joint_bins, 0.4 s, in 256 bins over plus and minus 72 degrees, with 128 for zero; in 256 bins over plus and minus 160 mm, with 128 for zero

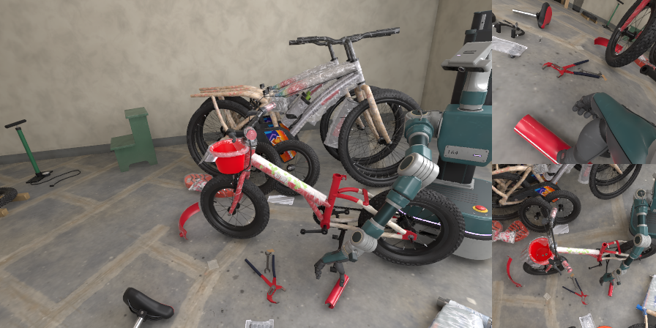R joints 79 -13 144 58 -22 15 -52, 634 -302 44, 24 5 -97, 16 -99 -1, 76, tips 15 1 125, 21 92 126, 4 92 125, -12 93 122, -28 93 108. Torso joints 60. Camera 1400 -2 918, -68 -62 -40, -64 76 -9

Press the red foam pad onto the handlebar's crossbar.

129 128 128 128 128 128 127 196 128 128 128 128 128 128 128 128 128 128 128 128 128 128 128 128
